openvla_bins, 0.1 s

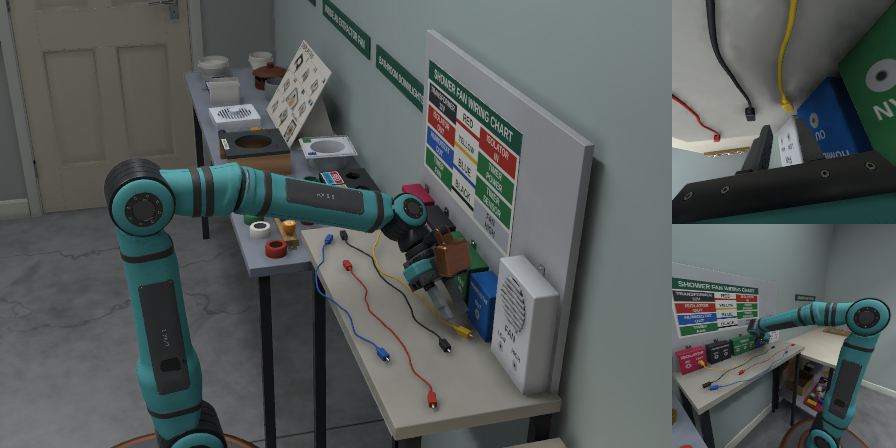R 244 178 1774, 46 86 -21, 78 -28 57, 33. Camera 1019, 0 -89 -46

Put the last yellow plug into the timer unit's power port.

130 134 130 128 125 127 76
